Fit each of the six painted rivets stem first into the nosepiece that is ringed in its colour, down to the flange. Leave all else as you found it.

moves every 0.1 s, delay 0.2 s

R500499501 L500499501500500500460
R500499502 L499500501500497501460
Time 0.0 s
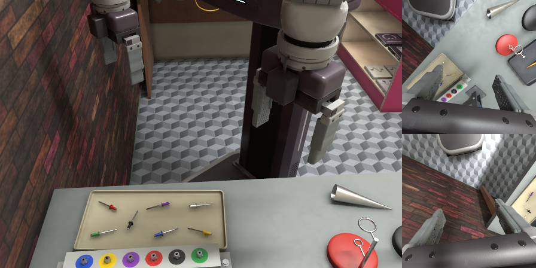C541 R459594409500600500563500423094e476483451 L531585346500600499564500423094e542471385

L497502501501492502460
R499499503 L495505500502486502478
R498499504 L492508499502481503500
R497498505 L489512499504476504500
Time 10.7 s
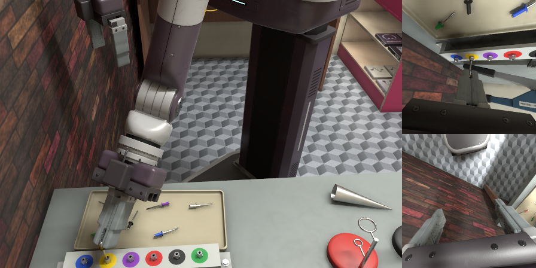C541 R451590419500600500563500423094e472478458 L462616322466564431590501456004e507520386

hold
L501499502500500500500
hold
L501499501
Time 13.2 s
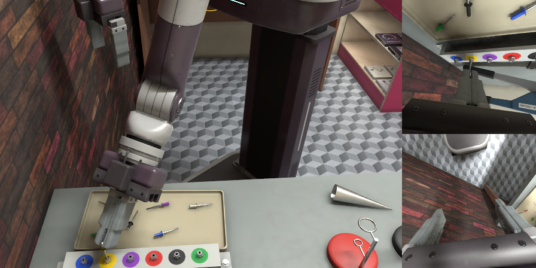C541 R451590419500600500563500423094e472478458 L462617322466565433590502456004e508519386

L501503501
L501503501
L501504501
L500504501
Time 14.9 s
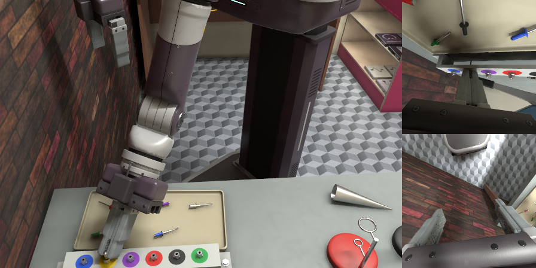C541 R451590419500600500563500423094e472478458 L462623323466565432590502456020e507526385

hold
hold
L502492503
L503485506501500501510
L501487507507497506500
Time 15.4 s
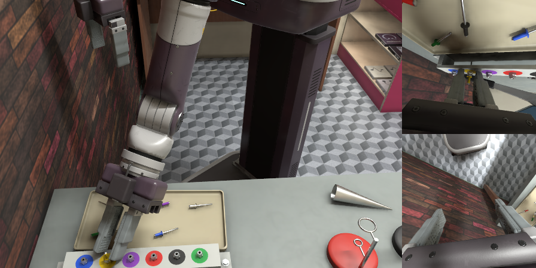C541 R451590419500600500563500423094e472478458 L463622323466565432590502456020e507524385

L499494509514493510500
L498498511520490513500
L497499513524488514500
L497500515525485511500
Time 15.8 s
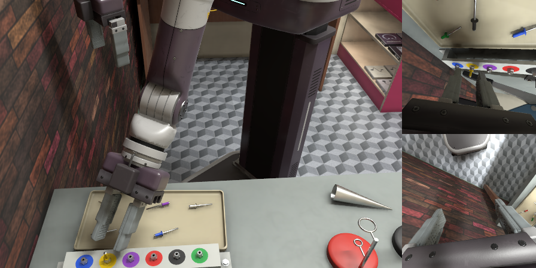C541 R451590419500600500563500423094e472478458 L462619326463571440591517463030e510519386

L497501517525483507500
L495501518524482504500
L495502520524481501500
L495503521524480500500
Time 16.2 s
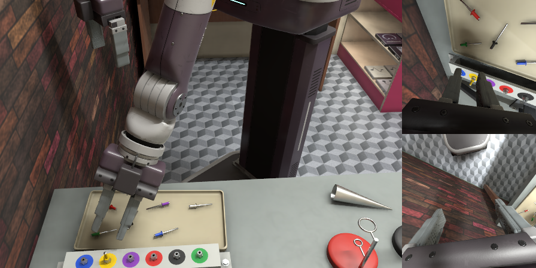C541 R451590419500600500563500423094e472478458 L461620333464585462592539501030e511516385

L496503520524480502500
L497503519525481504500
L496503518525482507500
L496504516525482508500
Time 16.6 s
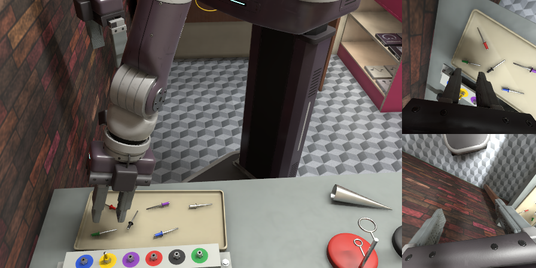C541 R451590419500600500563500423094e472478458 L459622342470594486585534541030e507513381

L497504515525482508500
L496504514526482508500
L497505513525483508500
L498504510522485507500
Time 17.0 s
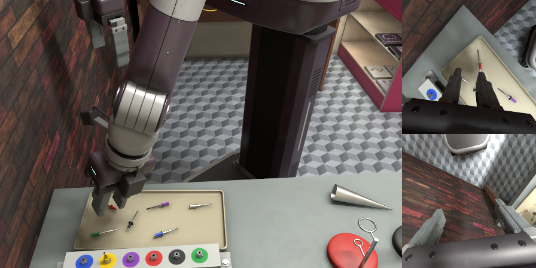C541 R451590419500600500563500423094e472478458 L457624348459591511566520573030e510519376

L499503508518488506500
L499502506513492504500
L499501504508495502500
L500500502
